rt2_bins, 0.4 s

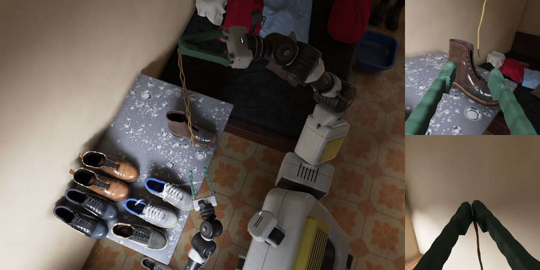R 588 -275 959, 84 48 26, 50 -87 0, 0. L 549 -168 219, 58 -82 -1, -82 -58 0, 50. Camera 352 135 1540, 17 -34 -93, -93 -38 -4

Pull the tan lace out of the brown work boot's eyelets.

0 128 128 128 128 128 128 251 128 128 128 128 128 128 152
